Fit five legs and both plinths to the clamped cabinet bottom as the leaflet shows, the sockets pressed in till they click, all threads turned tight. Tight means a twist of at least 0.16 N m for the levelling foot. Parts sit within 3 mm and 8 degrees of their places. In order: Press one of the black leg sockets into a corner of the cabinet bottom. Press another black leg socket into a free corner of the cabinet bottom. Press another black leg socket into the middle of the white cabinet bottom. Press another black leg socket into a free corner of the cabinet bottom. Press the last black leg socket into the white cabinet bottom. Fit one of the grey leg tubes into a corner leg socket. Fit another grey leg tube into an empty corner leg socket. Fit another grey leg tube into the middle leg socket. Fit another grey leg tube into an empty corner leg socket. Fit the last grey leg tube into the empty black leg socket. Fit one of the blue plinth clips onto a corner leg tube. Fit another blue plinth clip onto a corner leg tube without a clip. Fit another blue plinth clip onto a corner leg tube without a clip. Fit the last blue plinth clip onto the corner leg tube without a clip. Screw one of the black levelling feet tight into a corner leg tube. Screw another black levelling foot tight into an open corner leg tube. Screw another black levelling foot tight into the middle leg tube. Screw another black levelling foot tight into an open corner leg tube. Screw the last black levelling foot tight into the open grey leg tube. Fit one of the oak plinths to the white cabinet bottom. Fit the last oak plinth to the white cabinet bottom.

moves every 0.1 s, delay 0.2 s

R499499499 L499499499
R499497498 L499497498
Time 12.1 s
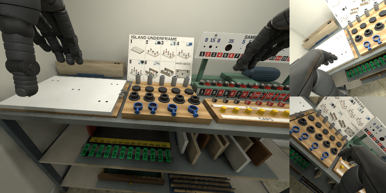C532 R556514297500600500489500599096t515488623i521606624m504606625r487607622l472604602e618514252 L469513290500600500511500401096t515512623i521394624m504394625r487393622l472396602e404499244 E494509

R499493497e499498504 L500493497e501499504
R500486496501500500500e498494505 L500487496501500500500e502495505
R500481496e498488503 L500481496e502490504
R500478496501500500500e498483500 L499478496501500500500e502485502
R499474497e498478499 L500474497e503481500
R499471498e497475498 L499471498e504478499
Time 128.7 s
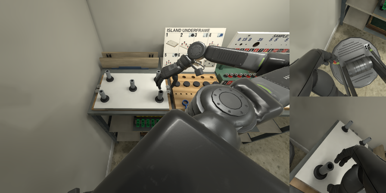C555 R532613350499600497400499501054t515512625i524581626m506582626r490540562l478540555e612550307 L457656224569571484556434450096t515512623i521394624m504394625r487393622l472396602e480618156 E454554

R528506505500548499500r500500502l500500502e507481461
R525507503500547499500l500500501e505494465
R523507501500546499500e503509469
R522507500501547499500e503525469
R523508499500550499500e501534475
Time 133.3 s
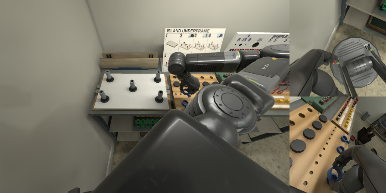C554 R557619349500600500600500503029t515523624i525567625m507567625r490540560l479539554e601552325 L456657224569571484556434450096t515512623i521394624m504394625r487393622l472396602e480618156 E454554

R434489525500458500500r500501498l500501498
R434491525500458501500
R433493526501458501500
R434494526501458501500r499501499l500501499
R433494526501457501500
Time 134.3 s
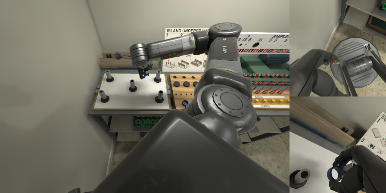C555 R495611372501600499513500599029t515523624i524567625m507567625r490542556l478542551e568549351 L457657224568571484556434450096t515512623i521394624m504394625r487393622l472396602e480618155 E454554

R435501526500458501500
R435501527500458502500e465497509
R435502527500458502500
R438503526500461502500
R445504523501466502500
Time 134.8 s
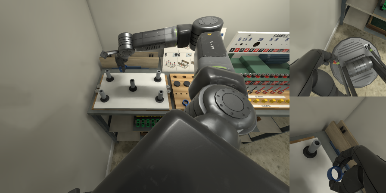C555 R463611384501600500445501583029t515523624i524567625m507567625r490542556l478542551e553547356 L457656224568571484556434450096t515512623i521394624m504394625r487393622l472396602e480618155 E454554

R459505518501475501500
R473506512501483501500
R487504507500491501500
hold
hold
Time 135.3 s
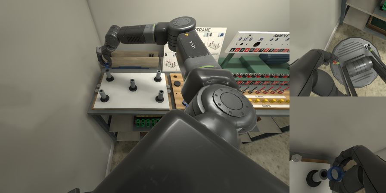C555 R440613393501600500411500545029t515523624i524567625m507567625r490542556l478542551e534549358 L457655224569571484556434450096t515512623i521394624m504394625r487393622l472396602e481618155 E454554

hold
hold
hold
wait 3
R501502491
R502505483500500501500
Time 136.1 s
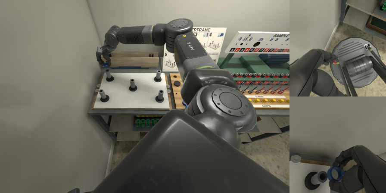C555 R439613394500600500409500542029t515523624i524567625m507567625r490542556l478542551e532550358 L457655224569571484556434450096t515512623i521394624m504394625r487393622l472396602e481618155 E454554

R502508483
R501510489e503500500
R500511495
R499510498t503520495r500501500
R499514499
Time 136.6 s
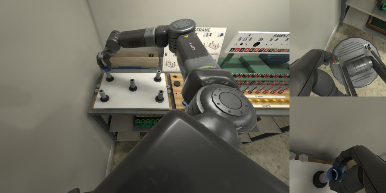C555 R440617389499600500409499542029t515523624i524567625m507567625r490542556l478542551e535551358 L457656224568571484556434450096t515512623i521394624m504394625r487393622l472396602e480618155 E454554

R500519500
R500524500
R500524500
R499521499
R499516500
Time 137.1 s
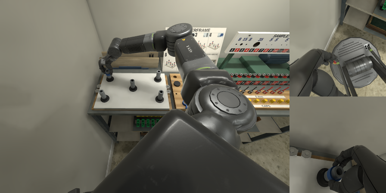C555 R440626388499600500409499542029t516523624i524567625m507567625r490543556l478542551e534554358 L457656224569571484556434450096t515512623i521394624m504394625r487393622l472396602e481618155 E454554

R499508500
hold
hold
hold
Rt500510498i499494499m499496499
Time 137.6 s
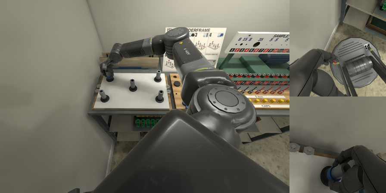C555 R440631388499600500409499542029t516523624i524567625m507567625r490543556l478542551e533557357 L457656224569571484556434450096t515512623i521394624m504394625r487393622l472396602e481618155 E454554

Rt500499500i500499500m500499500
Ri500501500m500501500
R499497500t500499500i500502500m501502500
R499488499t500499500i500502500m500502500
R499475499t500498500i500503500m500503500e504485501
R499463500t500492500i500509500m500509500r500500503l500498503
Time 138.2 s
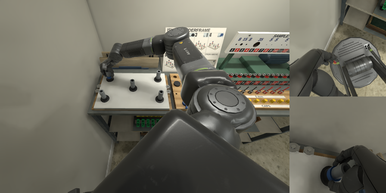C555 R440631388499600500409499542034t516520624i524569626m507569625r490543556l478542551e533557357 L457656224569571484556434450096t515512623i521394624m504394625r487393622l472396602e481618155 E454554

R500459500t499490500i499512500m500512500r500499504l500499503
R501466499t499493500m500510500r500498507l501498506
R504476498l501500504
R515487495r500501503l500500503
R528491492r500500502l500500502
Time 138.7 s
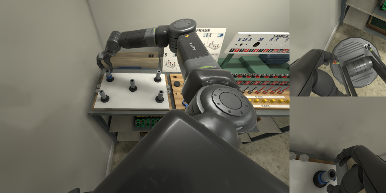C555 R440616388499600501409499542055t515511624i524581626m507581625r490541561l478540555e536550358 L457656224569571484556434450096t515512623i521394624m504394625r487393622l472396602e481618155 E454554

R545495487500499500500r500500502
R556496484500498500500r500499503
R564498482r500500501l501500501e565499484
R567499481500498499500r500499501e564499479
R568500481
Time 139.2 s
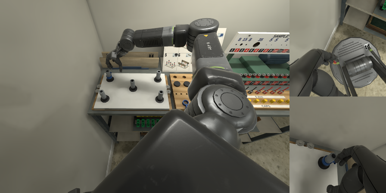C555 R459612383499600501409498541056t515511624i524582626m507582625r490541565l478540558e553549356 L457656224569571484556434450096t515512623i521394624m504394625r487393622l472396602e480618155 E454554

R566502480499498499500l500499501
R566502481499498500500
R567503481
R567503481499498499500
R567504481499498499500e549506447
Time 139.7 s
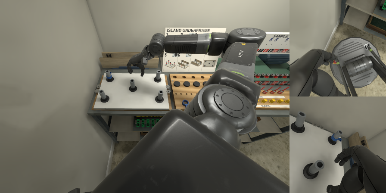C555 R492613374498600501408498538056t515511624i524582626m507582625r490540566l478539559e584550342 L457656224569571484556434450096t515512623i521394624m504394625r487393622l472396602e480618155 E454554

R566504482499498499500e543507444
R566504482499498499500e538507440
R566503482e532506438
R567505481500498499500e527507436
R566506481500498500500e521508438
